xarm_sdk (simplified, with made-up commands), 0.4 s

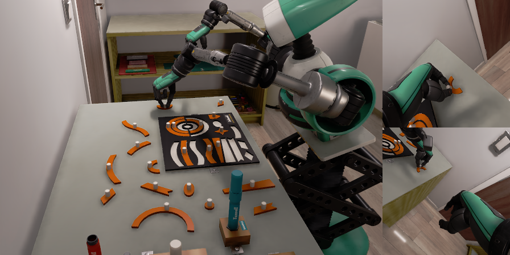R 418 -378 115, 0 0 -100, 96 26 0, 15, tips 15 25 124, 15 68 125, 6 44 74, -9 40 65, -21 39 59. L 569 -143 22, 0 0 -100, -99 17 1, 0, tips 15 -36 125, 16 -57 126, 7 -44 66, -10 -41 58, -21 -40 53. Base. Camera 628 999 550, -12 -87 -48, -99 14 0
right.set_servo_cartesian([418.5, -377.9, 115.0, 180.0, 0.0, 105.4])
right.set_gripper_position(137)
right.move_thumb(14.9, 25.4, 124.3)
right.move_index(15.3, 68.2, 125.0)
right.move_middle(6.5, 43.5, 74.0)
right.move_ring(-9.5, 39.7, 65.5)
right.move_little(-21.0, 38.5, 59.1)
left.set_servo_cartesian([569.2, -142.6, 22.3, 179.7, 0.0, -99.8])
left.set_gripper_position(0)
left.move_thumb(14.7, -35.6, 124.8)
left.move_index(15.9, -56.9, 125.9)
left.move_middle(6.6, -43.8, 66.2)
left.move_ring(-9.7, -40.9, 58.5)
left.move_little(-21.4, -39.9, 53.3)
base.move(0.0, 0.0, 0.0)

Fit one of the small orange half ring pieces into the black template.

right.set_servo_cartesian([418.6, -377.9, 115.0, 180.0, 0.0, 105.4])
right.set_gripper_position(140)
right.move_thumb(14.9, 25.5, 124.3)
right.move_index(15.2, 68.0, 125.0)
right.move_middle(6.4, 43.6, 74.2)
right.move_ring(-9.6, 39.1, 65.4)
right.move_little(-20.7, 38.5, 59.1)
left.set_servo_cartesian([563.2, -133.0, 55.4, 179.7, 0.1, -94.3])
left.move_thumb(15.1, -44.7, 121.8)
left.move_index(17.1, -47.9, 123.0)
left.move_middle(6.6, -44.8, 64.2)
left.move_ring(-9.8, -41.3, 57.8)
left.move_little(-21.4, -40.9, 52.3)
base.move(0.1, -0.1, 0.0)
